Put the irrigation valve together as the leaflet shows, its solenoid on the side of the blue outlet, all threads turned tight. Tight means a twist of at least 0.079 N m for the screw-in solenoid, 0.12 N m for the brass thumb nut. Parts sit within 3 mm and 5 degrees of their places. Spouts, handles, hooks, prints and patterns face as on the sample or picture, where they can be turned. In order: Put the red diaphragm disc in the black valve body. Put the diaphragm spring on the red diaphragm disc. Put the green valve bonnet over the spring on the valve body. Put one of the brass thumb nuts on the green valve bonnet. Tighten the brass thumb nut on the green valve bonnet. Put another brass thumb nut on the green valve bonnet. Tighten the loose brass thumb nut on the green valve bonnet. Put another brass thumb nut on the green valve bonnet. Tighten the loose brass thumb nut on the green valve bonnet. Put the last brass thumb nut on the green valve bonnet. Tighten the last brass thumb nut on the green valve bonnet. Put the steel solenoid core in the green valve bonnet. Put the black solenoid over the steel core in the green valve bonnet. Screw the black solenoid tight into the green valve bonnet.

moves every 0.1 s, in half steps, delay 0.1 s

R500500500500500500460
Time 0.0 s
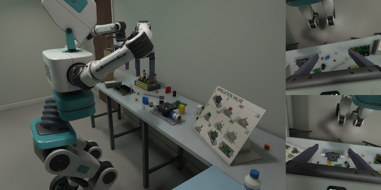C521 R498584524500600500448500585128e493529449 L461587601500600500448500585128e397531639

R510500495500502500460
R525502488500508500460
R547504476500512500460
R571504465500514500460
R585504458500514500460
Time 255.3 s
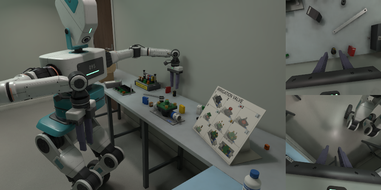C521 R438622423500600500530500596039e368558396 L557638634500600500446500584047e482567641

L505528503499500502500
L505544503e511498490
L503550502
L501542503
L500526500
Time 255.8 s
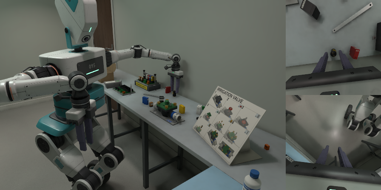C521 R439622423500600500530500596039e368557396 L558649635499600500446500584047e485567639

L500510500
L500502500
hold
L500500500500500500475
hold
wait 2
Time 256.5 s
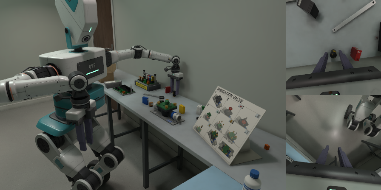C521 R438622423500600500530500596039e368557396 L558650635500600500446500584028e485567639

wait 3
L500500500500500500495
hold
hold
L500482500
L500460500
L498432496
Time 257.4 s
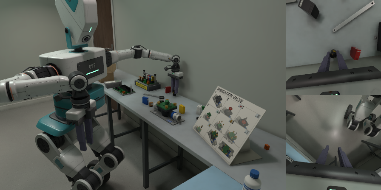C521 R439622423500600500530500596039e368557396 L558646635500600500446500584026e484567640

L498410489500498500500
L495402475502488501500
L491408458502478501500
L490424439500470500500
L484440422499466502500
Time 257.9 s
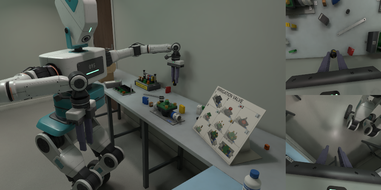C521 R438622423500600500530500596039e368557396 L557621626500600501434500575026e483564641

L480460410499464502500
L481476401499462502500e514486485
L480488399499462502500e519484482
L478492398500462500500e520488480
L478496398500462500500e523486476
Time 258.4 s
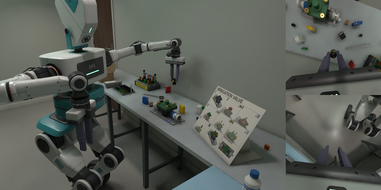C521 R438622423500600500530500596039e368558396 L551615599500600501412499547026e488560637

L478496398497462501500
L478496398497462501500
L478496398497462501500
L478496398500462500500
L480494399500464500500
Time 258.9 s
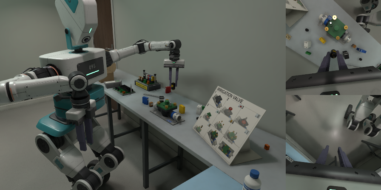C521 R439622423500600500530500596039e368557396 L545614570499600501401499512026e496556626

L480494399498464499500e533478445
L478496398498462499500e531478441
L479500400498462499500e530480436
L481506409499464502500e526486438
L488516437497468501500e517496459
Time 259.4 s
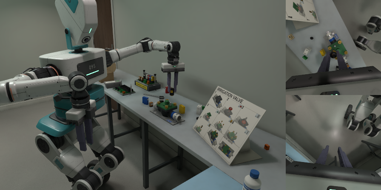C521 R438622423500600500530500596039e368558396 L539613543499600501403500477026e505551609

L494528472498468499500
L498520492500442500500
L501506498500410500500
L500500500500396500500
L499500502501394498500e496488502
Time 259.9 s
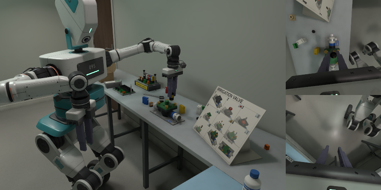C521 R438622423500600500530500596039e368557396 L538617539499600500438500422026e506551606

L500498500501394498500
L500498500500394500500
L502500501500394500500
L502500501500394500500
L500500500500392500500e497486498
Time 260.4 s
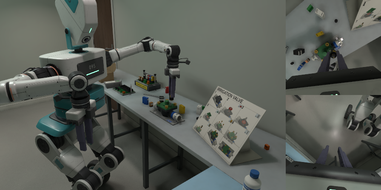C521 R439622423500600500530500596039e368557396 L538617539499600500534500406026e506549606

L500500500503392499500
L500498500503394499500
L500500500500394500500
L500500500500394500500
L500500500500402500500
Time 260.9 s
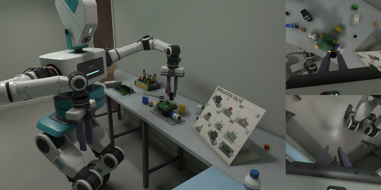C521 R439622423500600500530500596039e368558396 L538617539499600500598501481026e505547606

L498500499500438500500
Le497492501
hold
L500498500500500500500
hold
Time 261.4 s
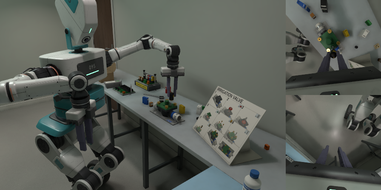C521 R439622423500600500530500596039e368558396 L538617539499600500600501508026e505545606

hold
hold
L499506509
L498510518501500498500
L499510521
L499510516
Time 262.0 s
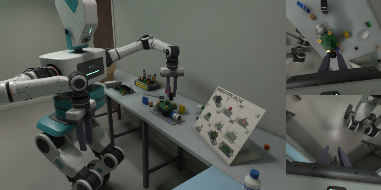C521 R439622423500600500530500596039e368558396 L538619542500600501600500508026e504546608

L498516511
L499522504
L500522500
L500522500
L500524500
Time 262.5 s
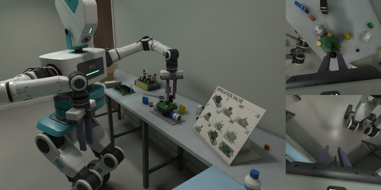C521 R438622423500600500530500596039e368558396 L538624543500600501600500508026e504548609

L500522500
L500512500
L500502500498500499500
hold
hold
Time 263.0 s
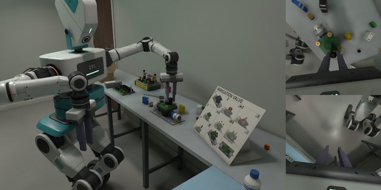C521 R438622423500600500530500596039e368558396 L537627543500600500600500508026e505550610

L500502500
L500504500
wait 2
L500504500500546500500
L500504500500590500500
L500504500500604500500e499506504
L500504500500608500500
L500504500500608500500
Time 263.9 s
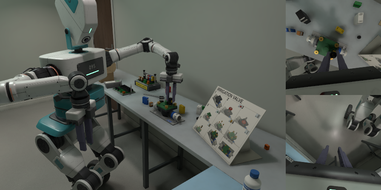C521 R438622423500600500530500596039e368558396 L537627543500600500579500438026e505551610

L500504500500608500500e499506504
L500504500500608500500
L499504502500608500500
L499504502500608500500
L499504502502606501500e500500500
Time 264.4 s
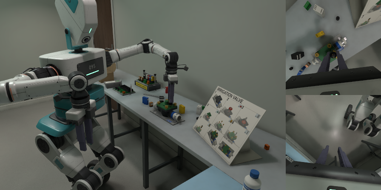C521 R438622423500600500530500596039e368558396 L537627543500600500488500401026e505553611

L499504502502606501500
L499504502500608500500
L501504503502608501500
L501504503503608499500
L501502503501608498500e500500500
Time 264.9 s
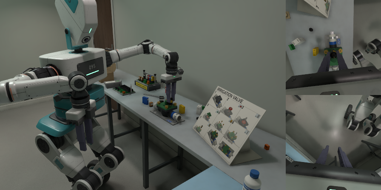C521 R438622423500600500530500596039e368558396 L537627543500600500409500458026e505555611

L501502503501606498500
L501502503503606499500
L501502503501608498500
L501502503501606498500
L501502503503606499500e501500498
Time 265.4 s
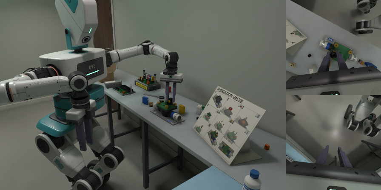C521 R438622423500600500530500596039e368558396 L537627543500600500417500556026e505556611

L502502501501606498500
L502502501501606498500
L502502501501606498500
L502502501501606498500e499500502
L502502501501606498500
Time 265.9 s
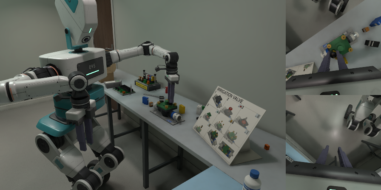C521 R438622423500600500530500596039e368558396 L537627543500600500505500600026e505557611

L502502501501606498500
L502502501501606498500
L502502501501600498510
L502502501501562498507e499498502
hold
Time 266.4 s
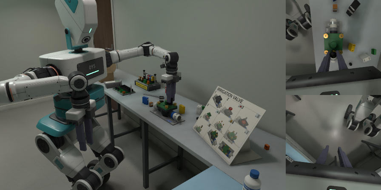C521 R438622423500600500530500596039e368558396 L537627543500600500580500560026e506558611

hold
hold
L499498497500500500500
hold
L500500500
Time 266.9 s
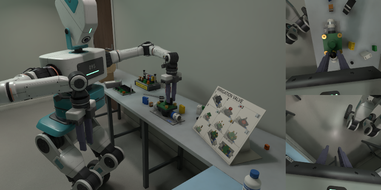C521 R439622423500600500530500596039e368558396 L538628543500600500580500559033e506558611

hold
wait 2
L500500500500454500500
L500500500500408500500
L500500500500394500500e498496503
L500500500500394500500
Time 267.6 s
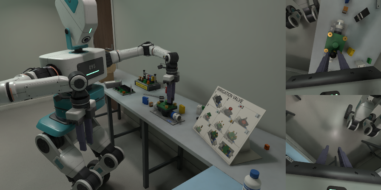C521 R439622423500600500530500596039e368558396 L538628543500600500537500593033e506557611

L500500500500392500500
L500500500498392499500e498494503
L500500500498392499500
L500498500500392500500
L500500500500392500500e499492497
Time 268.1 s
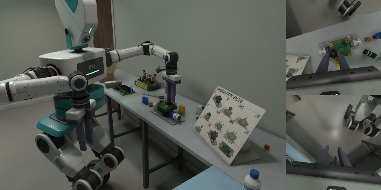C521 R438622423500600500530500596039e368557396 L538628543500600500439500579033e505556611

L500500500500394500500
L500500500500394500500
L500500500500392500500
L500500500498392499500e498494503
L500500500498392499500
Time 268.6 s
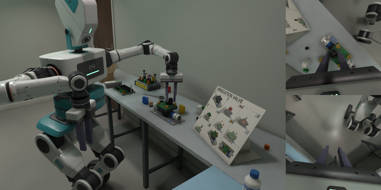C521 R439622423500600500530500596039e368558396 L538628543500600500401500488033e505555611

L500500500500392500500
L500500500500394500500e498492499
L500500500500394500500
L500500500500392500500
L500500500500392500500
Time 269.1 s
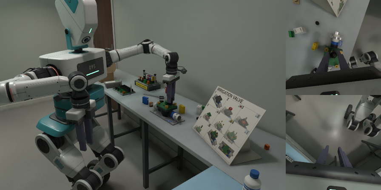C521 R438622423500600500530500596039e368558396 L538628543500600500459500409033e505553610

L500500500500392500500e497488501
L500500500500392500500
L500500500498394499500
L500500500501394498500
L500500500500392500500
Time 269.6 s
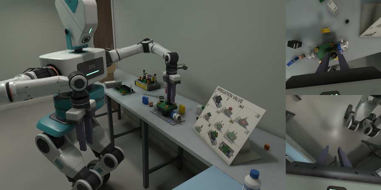C521 R439622423500600500530500596039e368558396 L538628543500600500558500418033e505552610

L500500500500392500500
L500500500500392500500e498490499
L500500500500394500500
L500500500500400500500
L500500500500438500500
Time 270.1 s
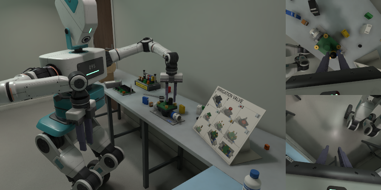C521 R438622423500600500530500596039e368557396 L538628543500600500600500506033e505550610

L500500500500480500500
hold
L500500500500500500490
hold
hold
hold
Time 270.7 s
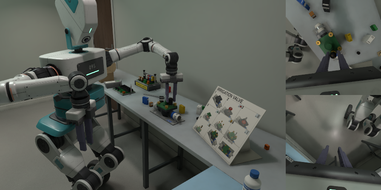C521 R438622423500600500530500596039e368558396 L537628543500600500599500515026e505550610

hold
L500500500500500500495
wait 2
L500500500500546500500e500500500
L500500500500592500500
L500500500500606500500
L500500500500608500500e500502500
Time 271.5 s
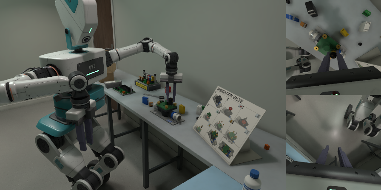C521 R439622423500600500530500596039e368558396 L538628543500600500592500461026e505551610

L500500500500608500500
L500500500500608500500
L499500502502608501500
L499500502502606501500
L499500502500606500500e501500498
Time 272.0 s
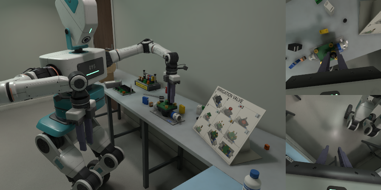C521 R439622423500600500530500596039e368558396 L538628543500600500513500401026e505553610

L499500502500608500500
L499500502503608499500
L499500502503608499500
L499500502500608500500
L498500503500608500500e500500500
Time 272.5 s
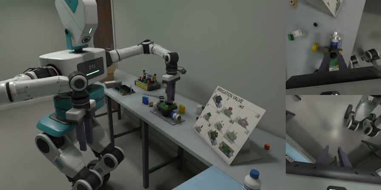C521 R439622423500600500530500596039e368558396 L538628543500600500421500438026e505555611

L499500504503606499500
L499500504503606499500
L499500504501608498500
L501500503501608498500
L501500503503606499500e500500500
